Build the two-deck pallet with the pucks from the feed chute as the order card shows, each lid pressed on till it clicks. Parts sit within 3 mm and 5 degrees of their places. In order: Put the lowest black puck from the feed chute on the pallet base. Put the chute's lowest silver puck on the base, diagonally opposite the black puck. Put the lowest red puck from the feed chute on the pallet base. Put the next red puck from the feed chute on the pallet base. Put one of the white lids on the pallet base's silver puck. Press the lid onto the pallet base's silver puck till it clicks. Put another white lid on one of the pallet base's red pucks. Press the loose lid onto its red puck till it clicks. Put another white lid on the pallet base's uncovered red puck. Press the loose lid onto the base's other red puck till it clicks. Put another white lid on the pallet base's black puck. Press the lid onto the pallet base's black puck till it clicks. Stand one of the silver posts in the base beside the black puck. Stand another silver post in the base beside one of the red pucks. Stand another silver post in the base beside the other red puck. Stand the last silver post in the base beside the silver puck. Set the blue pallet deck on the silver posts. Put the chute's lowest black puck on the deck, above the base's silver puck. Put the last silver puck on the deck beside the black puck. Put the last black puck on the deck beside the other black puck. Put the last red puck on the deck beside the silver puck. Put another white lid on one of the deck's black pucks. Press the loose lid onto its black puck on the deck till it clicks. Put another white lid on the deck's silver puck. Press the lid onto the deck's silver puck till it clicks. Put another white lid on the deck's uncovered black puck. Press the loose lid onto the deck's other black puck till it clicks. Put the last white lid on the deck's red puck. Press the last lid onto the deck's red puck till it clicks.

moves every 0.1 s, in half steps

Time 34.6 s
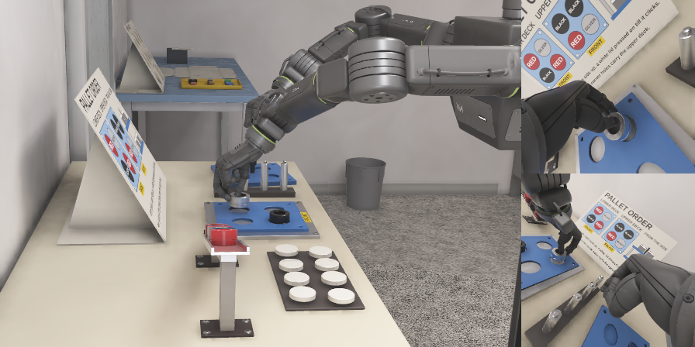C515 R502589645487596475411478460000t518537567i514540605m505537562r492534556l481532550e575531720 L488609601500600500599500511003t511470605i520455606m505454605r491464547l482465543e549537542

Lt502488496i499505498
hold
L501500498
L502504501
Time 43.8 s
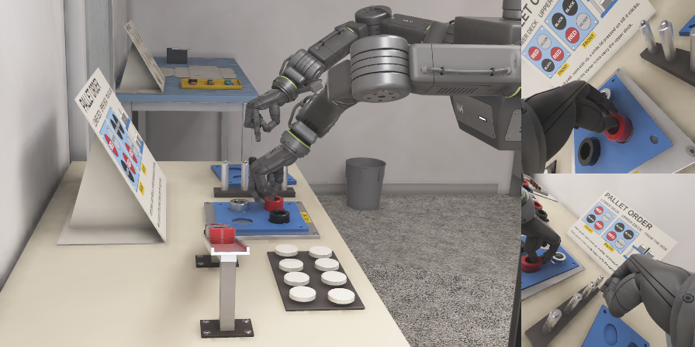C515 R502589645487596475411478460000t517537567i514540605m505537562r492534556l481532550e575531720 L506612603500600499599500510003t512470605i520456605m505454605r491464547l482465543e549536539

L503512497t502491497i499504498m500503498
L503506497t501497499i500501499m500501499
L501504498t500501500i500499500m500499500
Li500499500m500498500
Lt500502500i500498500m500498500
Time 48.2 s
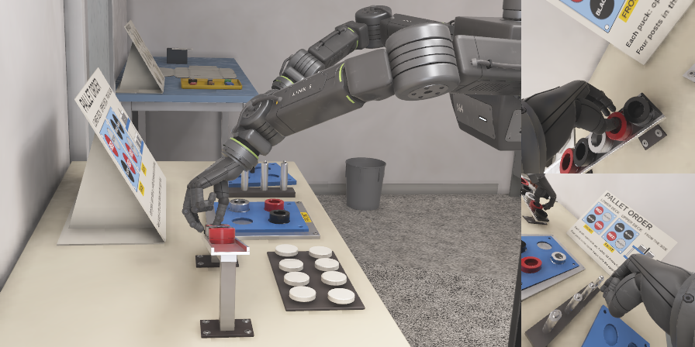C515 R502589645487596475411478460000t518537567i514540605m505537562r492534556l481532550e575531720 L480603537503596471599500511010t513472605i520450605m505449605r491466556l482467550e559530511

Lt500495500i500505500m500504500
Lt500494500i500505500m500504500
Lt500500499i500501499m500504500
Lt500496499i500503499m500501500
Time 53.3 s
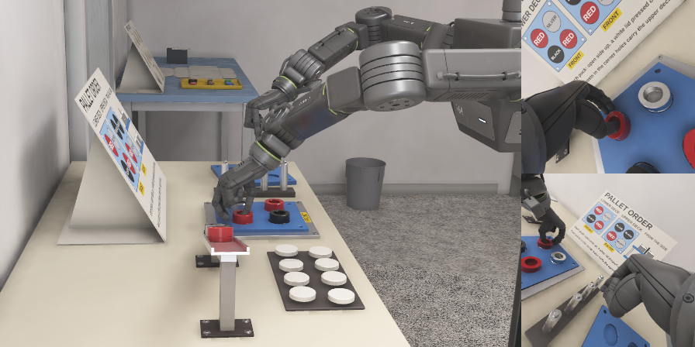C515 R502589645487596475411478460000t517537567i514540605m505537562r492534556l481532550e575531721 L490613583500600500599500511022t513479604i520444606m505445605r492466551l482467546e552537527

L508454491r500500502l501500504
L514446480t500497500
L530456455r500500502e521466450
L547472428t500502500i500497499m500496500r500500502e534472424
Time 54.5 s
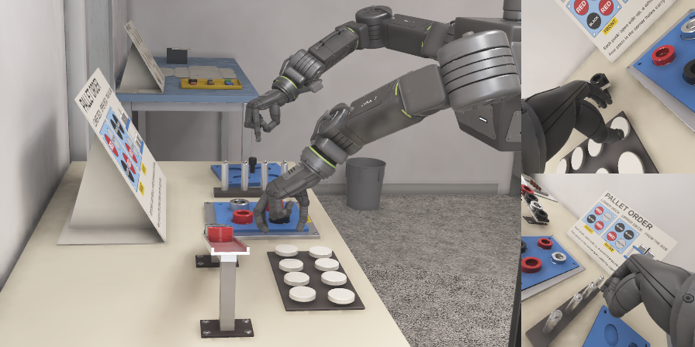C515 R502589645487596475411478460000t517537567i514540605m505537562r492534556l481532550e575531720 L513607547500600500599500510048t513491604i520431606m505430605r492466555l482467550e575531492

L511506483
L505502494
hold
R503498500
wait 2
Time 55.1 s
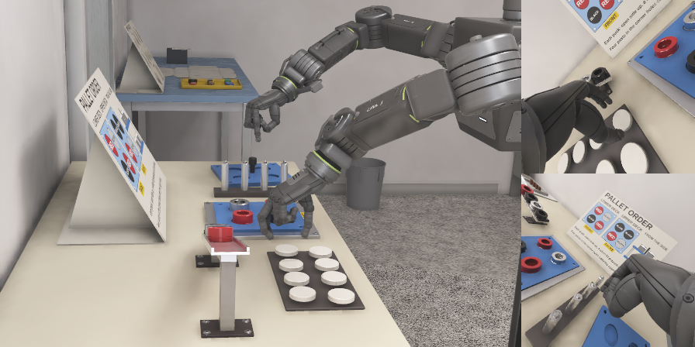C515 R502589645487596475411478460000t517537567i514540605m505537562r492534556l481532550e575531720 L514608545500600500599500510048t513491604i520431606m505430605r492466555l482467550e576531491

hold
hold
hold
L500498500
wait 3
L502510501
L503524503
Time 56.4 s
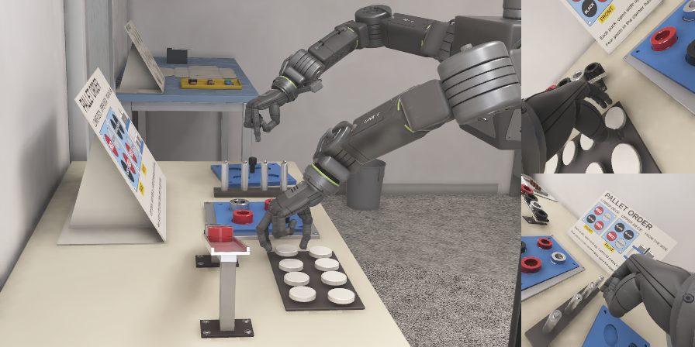C515 R501589645487596475411478460000t518537567i514540605m505537562r492534556l481532550e575530720 L514614546500600500599500511048t513491604i520431606m505430605r492466555l482467550e574534492

L503508500t500494500i500504500m500505500
L503502500i500505500m500505500
Lt500495500i500505500m500505500
Lt500496500i500505500m500505500
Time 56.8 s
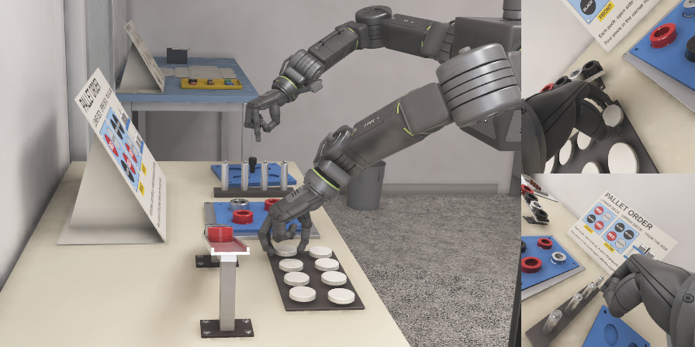C515 R502589645487596475411478460000t518537567i514540605m505537562r492534556l481532550e575531720 L514616546500600500599500511038t513486604i520435606m505435605r492466555l482467550e574535492

Lt500496500i500505500m500505500
Lt500498500i500502500m500501500
Lt500493499i500503499m500502499r500500499l500500499
L500498500t501487498i500505499m500504499r500500497l500500498
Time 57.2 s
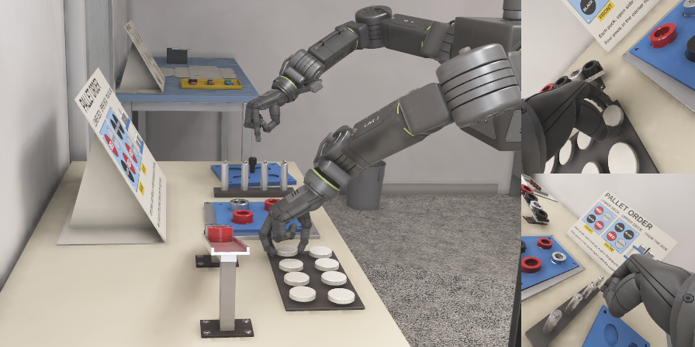C515 R502589645487596475411478460000t517537567i514540605m505537562r492534556l481532550e575531720 L514616546500600500599500511036t513486605i520437606m505437605r492466555l482467550e574535492

L502486501t501486497m500505498
L499472504t501485497i499508499m500507498l501500498
L494448523m500508498r500500498l501500498
L484434547r500500498
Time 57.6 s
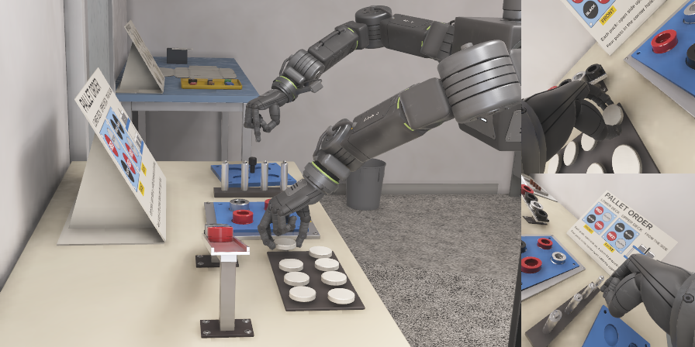C515 R502589645487596475411478460000t517537567i514540605m505537562r492534556l481532550e575531720 L513612547500600500599500511034t513483604i520437606m505437605r492466552l483467547e574533492

L472438581r500500498l500500498e448462556
L460454604
L453474622r500500498l500500498
L452488629
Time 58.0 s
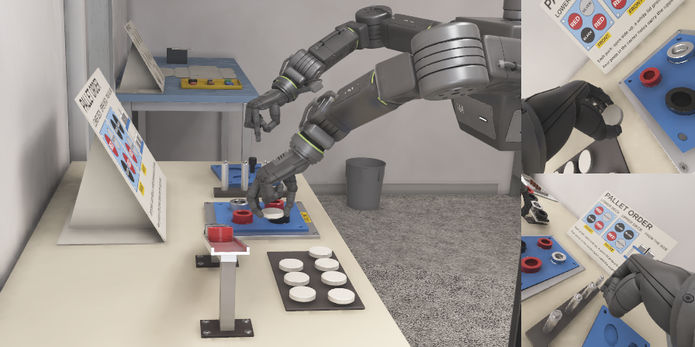C515 R502589645487596475411478460000t517537567i514540605m505537562r492534556l481532550e575531720 L507603562500600500599500511033t512484604i520438606m505437605r492466550l483467545e564528504

L454496631e428508617
L453498628t502486497r499499498l500499499
L453502625
L455506619
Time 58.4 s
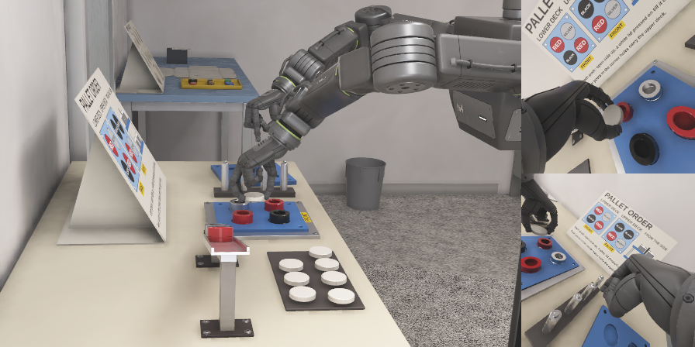C515 R502589645487596475411478460000t518537567i514540605m505537562r492534556l481532550e575531720 L498603585501600500599500511033t513484604i520438606m505437605r492466548l482466544e553530524

L462514601e471526601
L472518578r500499499l500499499
L483516548
L491510524
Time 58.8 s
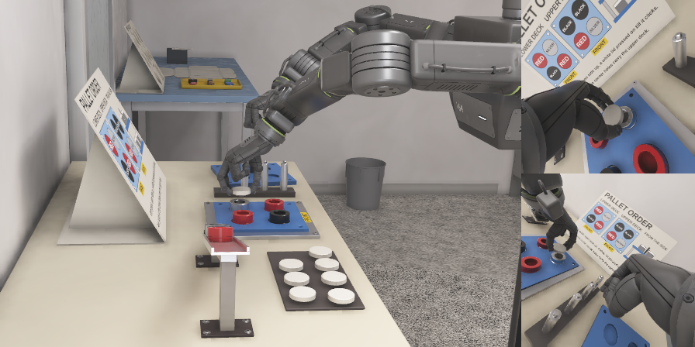C515 R501589645487596475411478460000t518537567i514540605m505537562r492534556l481532550e575531720 L493605600501600500599499511033t513484604i520438606m505438605r491465547l482465543e549534539

hold
hold
hold
hold
hold
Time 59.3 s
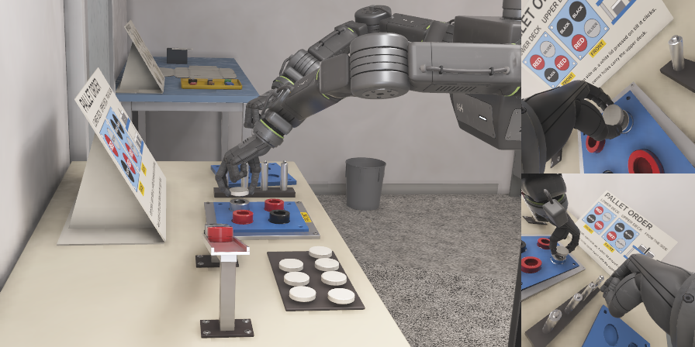C515 R502589645487596475411478460000t518537567i514540605m505537562r492534556l481532550e575531720 L492606601500600500599500511033t513484604i520438606m505438605r491465547l482465543e549535540

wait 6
L504498498
hold
L503498497
L503498497
hold
Lt500486497m500507498r500499500
hold
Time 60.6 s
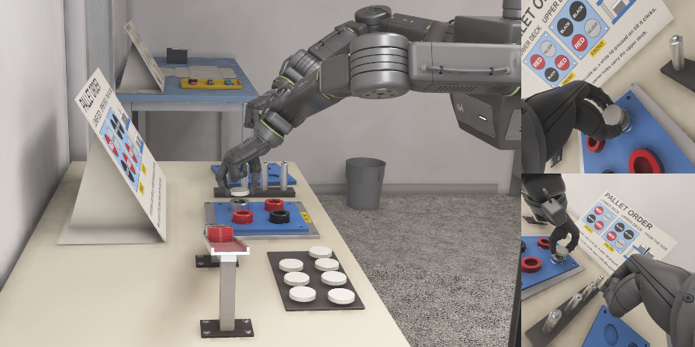C515 R502589645487596475411478460000t518537567i514540605m505537562r492534556l481532550e575531720 L492606601500600500599500511033t513484604i520438606m505438605r492464547l482465543e549535540

L504502498
L504508498
L504516498
L504520498
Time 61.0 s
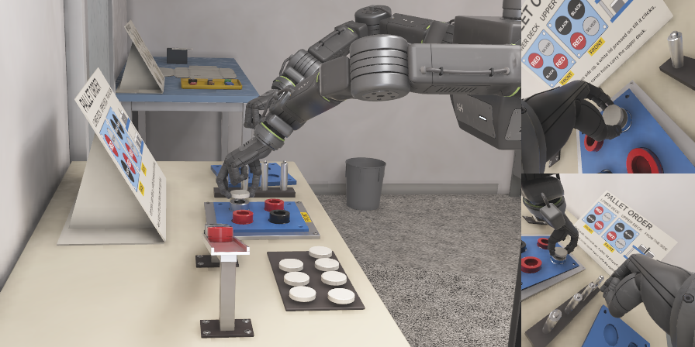C515 R502589645487596475411478460000t517537567i514540605m505537562r492534556l481532550e575531720 L493608601500600500599500511033t512484604i520438606m505437605r492464547l482465543e549536540

L504518498
L504512498t501490498i499506499m500505499
Lt500497500i500502500m500502500
L501500498t500501500i500499500m500499500
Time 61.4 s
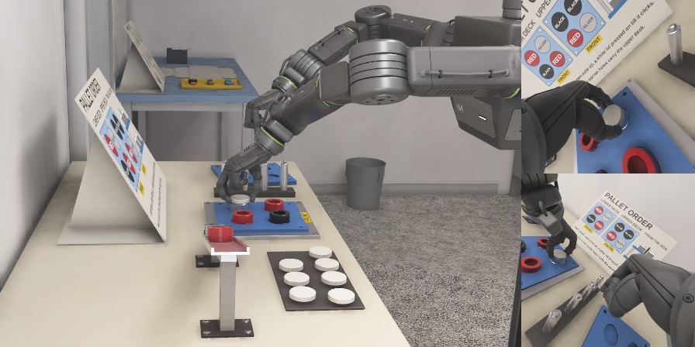C515 R502589645487596475411478460000t518537567i514540605m505537562r492534556l481532550e575531720 L493610601500600500599500511035t512485604i520437606m505437605r492464547l482465543e549538540

Lt500501500i500499500m500499500
Lt500501500i500498500m500498500
Lt500502500i500497500m500497500
L503496497t500505500i500494500m500494500r500501501l500501501
L503486497t500505500i500494500r500500503
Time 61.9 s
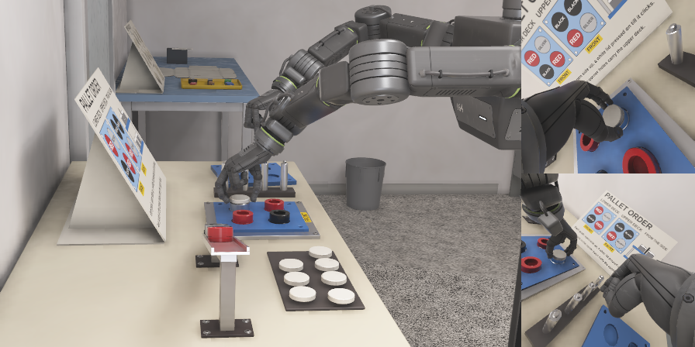C515 R502589645487596475411478460000t518537567i514540605m505537562r492534556l481532550e575531720 L493610601500600500599500511044t512489604i520432606m505432605r492464548l482465543e549538540

L505470494r500502505l500502504
L516446477i500499500r500501503l500501503e506462471
R504498495 L531428456r500502504l501501505e512446448
R500498482 L549428426e524440418
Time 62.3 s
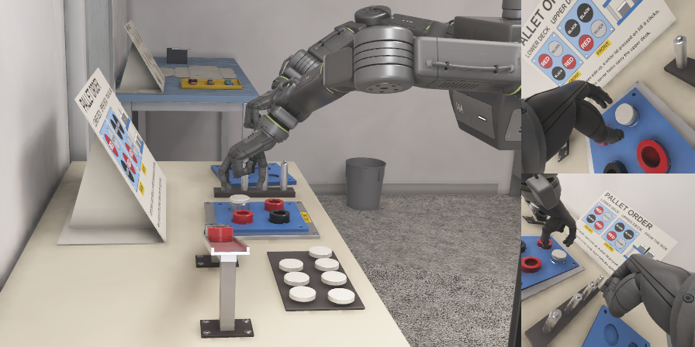C515 R502589645487596475411478460000t517537567i514540605m505537562r492534556l481532550e575531720 L495601597499600500599501511048t512491604i520430606m505430605r492466552l482467548e550532536

R497498463 L562442403r500501503l501500503
R488498430 L572468386
R482500399 L576490381l500500501
R477510377 L577510379r500500501e561496387
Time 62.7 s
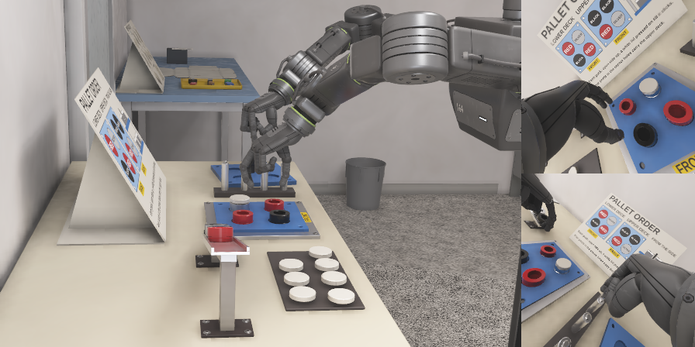C515 R499589633488596475411478460000t517537567i514540605m505537562r492534556l481532550e567531715 L507596578499600501599501511049t512491604i520430606m505430605r492467555l482467550e557526516

R475524367 L579524381e566504396
R477544369497500500500 L579534381e574510398
R479562378 L579542383e582520402
R483566395 L574544390e584526411
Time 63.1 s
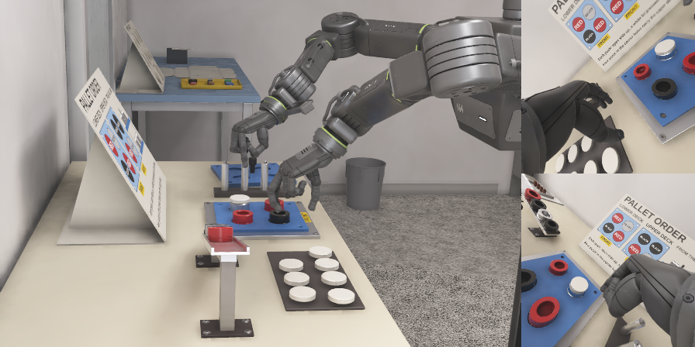C515 R494597611488596475411479460000t517537567i514540605m505537562r492534556l481532550e552535699 L519602558499600501599501511049t512491604i520430606m505430605r492467555l482467550e569527498

R487560416 L568544400
R492542444 L554536423e573534441
R496524471e481518466 L539526447498500499500e556532455
R499510489e493508484 L521514471e535522474
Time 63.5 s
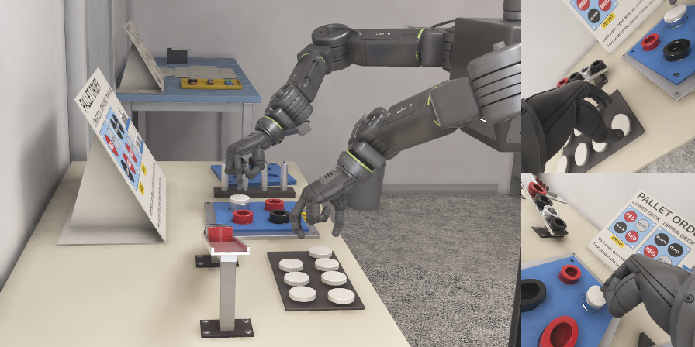C515 R493604602488596474411478460000t517537567i514540605m505537562r492534556l481532550e546542689 L528608545499600501599501511049t512491604i520430606m505430605r492467555l482467550e583532486

L510504488e515510489
L504502498498500499500e501504498
hold
L502498501
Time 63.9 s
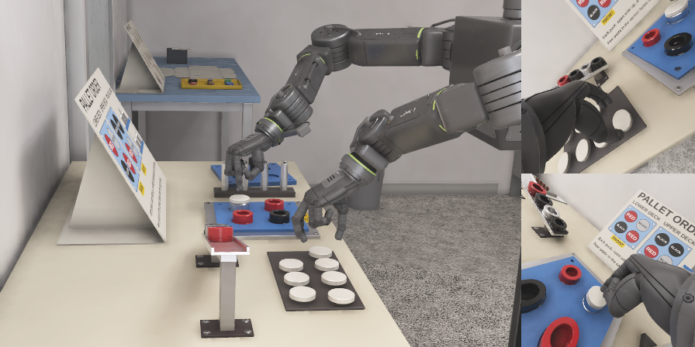C515 R493605601488596474411478460000t517537567i514540605m505537562r492534556l481532550e545542688 L529608544500600500599500511049t512491604i520430606m505430605r492467555l482467550e585534484

hold
hold
R502498501
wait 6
L502500504
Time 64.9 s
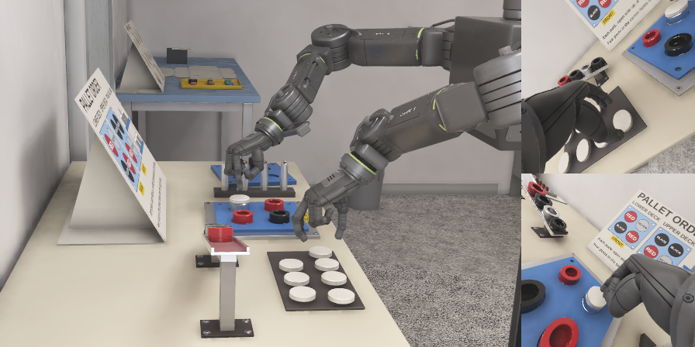C515 R493604601488596474411478460000t517537567i514540605m505537562r492534556l481532550e545542688 L529608544500600500599500511049t512491604i520430606m505430605r492467555l482467550e585534484

hold
hold
L502498501
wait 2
R502506501 L502510501
